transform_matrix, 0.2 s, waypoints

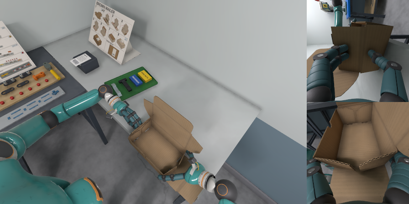R 472 -100 40, -2 85 -52, 100 -2 -7, 126, tips 0 -92 134, 12 83 141, -12 82 141. L 462 122 87, 0 -97 -25, 1 25 -97, 47, tips 0 34 146, 12 -31 146, -12 -30 146. Base. Camera 240 -182 759, 44 41 -80, 70 -72 2
right matrix: 0.065 0.998 -0.022 0.472 0.525 -0.016 0.851 -0.100 0.849 -0.067 -0.525 0.040; gripper: 0.126; thumb: 0.000 -0.092 0.134; index: 0.012 0.083 0.141; middle: -0.012 0.082 0.141
left matrix: -1.000 0.012 0.000 0.462 0.003 0.248 -0.969 0.122 -0.011 -0.969 -0.248 0.087; gripper: 0.047; thumb: 0.000 0.034 0.146; index: 0.012 -0.031 0.146; middle: -0.012 -0.030 0.146
base: 0.000 0.000 0.000

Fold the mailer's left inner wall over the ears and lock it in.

right matrix: 0.067 0.998 -0.021 0.472 0.524 -0.017 0.851 -0.100 0.849 -0.068 -0.524 0.040; thumb: 0.000 -0.095 0.132; index: 0.012 0.092 0.134; middle: -0.012 0.088 0.137
left matrix: -1.000 0.008 -0.002 0.462 0.004 0.284 -0.959 0.121 -0.007 -0.959 -0.284 0.084; gripper: 0.044; thumb: 0.000 0.031 0.145; index: 0.012 -0.030 0.147
